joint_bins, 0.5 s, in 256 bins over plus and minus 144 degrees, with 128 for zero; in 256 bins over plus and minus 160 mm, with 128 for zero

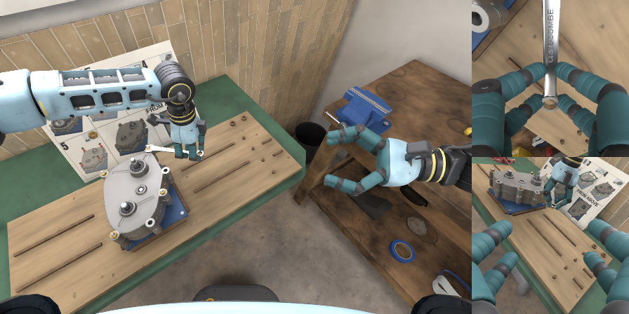R joints 40 103 -64 130 -3 42 139, 365 -191 253, 26 93 -27, 93 -16 34, 70, tips 18 -43 129, 19 43 130, -19 43 129, -19 -43 130. L joints 94 34 -105 96 -88 76 53, 479 117 122, -1 0 -100, 99 -16 0, 6, tips 19 11 130, 19 -11 130, -19 -14 131, -19 14 130. Torso joints 787. Base. Head 0 55. Camera 125 -3 606, 57 0 -82, 0 -100 0

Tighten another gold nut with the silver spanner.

128 128 128 128 128 128 128 159 128 128 128 128 128 128 128 128 128 128 128 128 128 126 128 126 128 128 129 0 128 128 128 128 128 128 128 128 128 128 128 128 128 128 128 128 128 128
